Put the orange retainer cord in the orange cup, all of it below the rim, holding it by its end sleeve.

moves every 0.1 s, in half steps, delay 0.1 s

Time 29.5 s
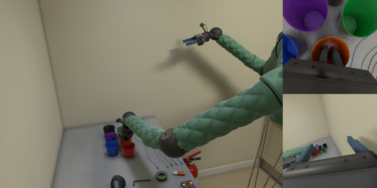C521 R575557631403525500499498600110e733613633 L467707553480595524578500563015e534626429

L503476495
L504456493
L507432488
L509414488500500500525
L509402486
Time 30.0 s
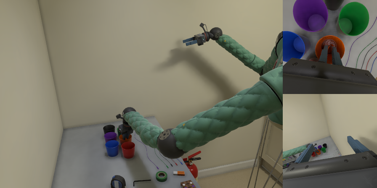C521 R575557631403525500499498600110e733613633 L468695552480595524578500563015e530622423

L511398487500500500540
L511402485500500500540
L508418490500500498534
L506440490
L505460495
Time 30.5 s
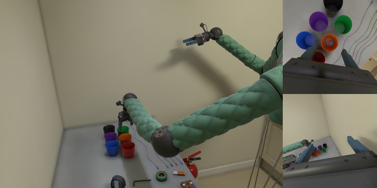C521 R575557631403525500499498600110e733613633 L471673549480595524578500563080e525615416

L503478495
hold
hold
hold
hold
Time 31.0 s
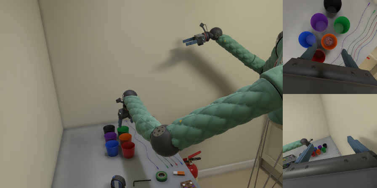C521 R575557631403525500499498600110e733613633 L471670549481595524578500563080e525614416

hold
hold
hold
hold
hold
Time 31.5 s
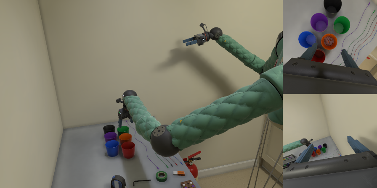C521 R575557631403525500499498600110e733613633 L471670549481595524578500563080e525614416

hold
hold
hold
hold
hold
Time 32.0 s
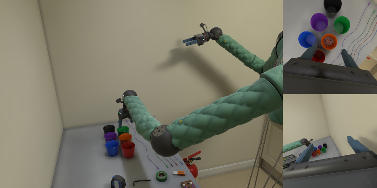C521 R575557631403525500499498600110e733613633 L471670549481595524578500563080e525614416

hold
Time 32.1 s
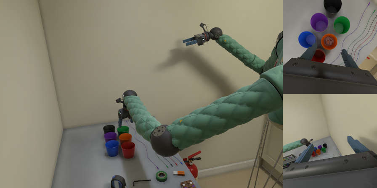C521 R575557631403525500499498600110e733613633 L471670549481595524578500563080e525614416

hold
hold
hold
hold
hold
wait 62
done
